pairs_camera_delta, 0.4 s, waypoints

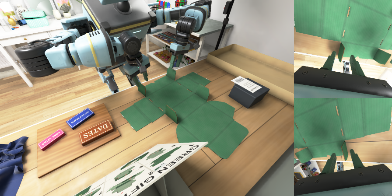R -26 -83 669, 19 61 77, -76 58 -27, 44. L 161 -189 775, -15 80 58, -77 27 -57, 44. Base. Camera 503, -2 -72 -69

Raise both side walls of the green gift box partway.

R: position x=-29 y=+62 z=-46 rotation rx=-0.3 ry=-0.4 rz=+0.4 grip=+29 | L: position x=+83 y=-1 z=+14 rotation rx=+0.2 ry=+0.1 rz=-0.1 grip=+27 | base forward=+0 left=+0 turn_left=+0.0
